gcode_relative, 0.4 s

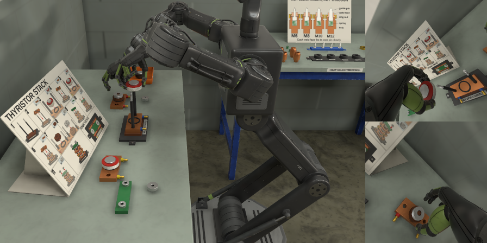R 518 -208 78, 0 -9 -100, 100 4 0, 62, tips 15 8 124, 24 86 125, 6 86 125, -10 40 66, -21 39 60. L 419 70 222, -3 17 -99, -99 -14 0, 46, tips 15 -15 124, 24 -74 125, 7 -77 126, -10 -43 56, -22 -42 51. Base. Camera 290 1220 755, -3 -86 -51, -100 3 2

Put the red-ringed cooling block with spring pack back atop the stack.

T1 G91 G1 X-0.1 Y-0.8 Z-0.1 A0.0 B0.0 C0.0 S62.0
T2 G91 G1 X11.2 Y-55.7 Z-35.3 A0.0 B-0.1 C-6.2 S30.8
